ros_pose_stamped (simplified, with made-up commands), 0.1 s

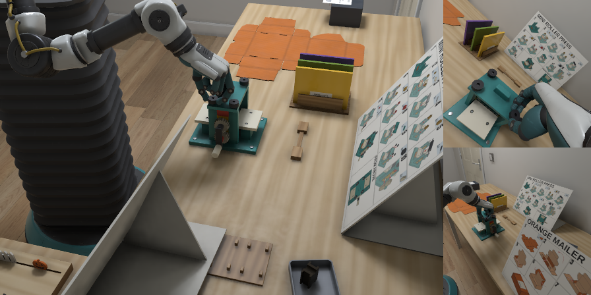R 482 -389 135, 0 1 -100, 99 -15 -1, 15, tips 16 32 124, 24 61 124, 7 63 125, -10 40 60, -21 39 54. Base. Camera 522 -1341 720, -2 79 -61, 100 1 -1
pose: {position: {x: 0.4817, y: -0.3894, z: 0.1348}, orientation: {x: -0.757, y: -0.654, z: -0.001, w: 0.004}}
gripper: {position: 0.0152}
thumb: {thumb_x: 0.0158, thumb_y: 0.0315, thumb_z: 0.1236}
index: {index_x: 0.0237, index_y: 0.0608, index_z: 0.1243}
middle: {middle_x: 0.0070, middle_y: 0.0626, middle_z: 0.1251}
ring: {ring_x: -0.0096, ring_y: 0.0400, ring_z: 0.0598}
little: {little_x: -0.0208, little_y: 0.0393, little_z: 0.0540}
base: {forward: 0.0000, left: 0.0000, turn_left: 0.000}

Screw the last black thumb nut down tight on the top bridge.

pose: {position: {x: 0.4829, y: -0.3900, z: 0.1354}, orientation: {x: -0.888, y: -0.459, z: 0.000, w: 0.000}}
gripper: {position: 0.0005}
thumb: {thumb_x: 0.0159, thumb_y: 0.0471, thumb_z: 0.1184}
index: {index_x: 0.0221, index_y: 0.0553, index_z: 0.1223}
middle: {middle_x: 0.0062, middle_y: 0.0539, middle_z: 0.1216}
ring: {ring_x: -0.0096, ring_y: 0.0410, ring_z: 0.0568}
little: {little_x: -0.0208, little_y: 0.0403, little_z: 0.0520}
base: {forward: -0.0002, left: -0.0001, turn_left: 0.000}
